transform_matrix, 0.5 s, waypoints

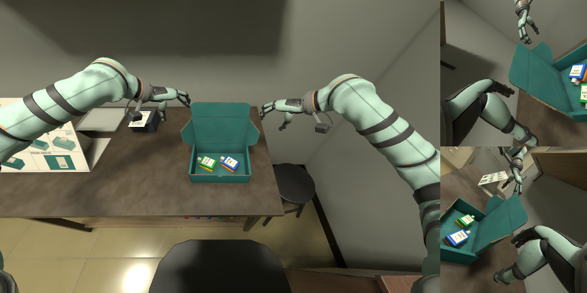R 512 -176 221, 18 16 -97, 50 83 23, 61, tips 13 3 105, 18 76 106, 3 76 105. L 541 148 245, 25 -8 -97, -54 81 -21, 81, tips 13 11 103, 18 -85 105, 3 -90 105. Base. Head 0 45. Camera 139 0 563, 62 0 -79, 0 -100 0
right matrix: -0.846 0.502 0.180 0.512 0.529 0.833 0.163 -0.176 -0.068 0.233 -0.970 0.221; gripper: 0.061; thumb: 0.013 0.003 0.105; index: 0.018 0.076 0.106; middle: 0.003 0.076 0.105
left matrix: -0.803 -0.543 0.247 0.541 -0.575 0.814 -0.081 0.148 -0.157 -0.207 -0.966 0.245; gripper: 0.081; thumb: 0.013 0.011 0.103; index: 0.018 -0.085 0.105; middle: 0.003 -0.090 0.105
base: 0.000 0.000 0.000
head: 0.001 0.779

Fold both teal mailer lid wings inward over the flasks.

right matrix: -0.661 0.744 0.097 0.522 0.738 0.621 0.264 -0.170 0.136 0.246 -0.960 0.215; index: 0.018 0.076 0.105
left matrix: -0.582 -0.789 0.197 0.561 -0.813 0.572 -0.110 0.118 -0.026 -0.224 -0.974 0.250; thumb: 0.013 0.011 0.104; index: 0.018 -0.089 0.105
base: 0.000 -0.001 -0.001
head: 0.000 0.779
